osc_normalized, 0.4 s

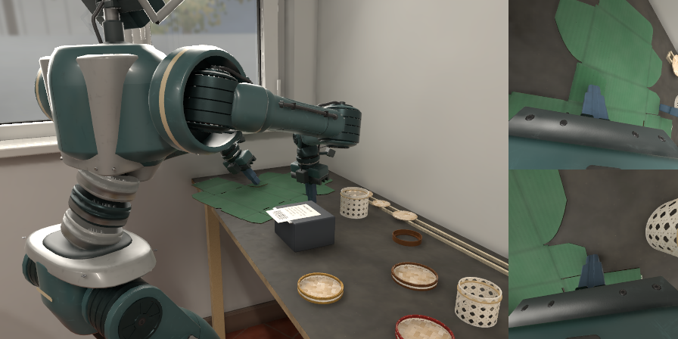R 570 -121 14, 16 -2 -99, -13 -99 0, 0. L 598 126 23, 50 -34 -80, -11 -94 33, 0. Base. Camera -416 -702 454, 74 61 -29, 63 -78 -2

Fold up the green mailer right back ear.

[0.003, 0.002, 0.024, 0.000, 0.000, 0.000, 1.00, 0.000, 0.000, 0.000, 0.000, 0.000, 0.000, 0.99, 0.000, 0.000, 0.000]
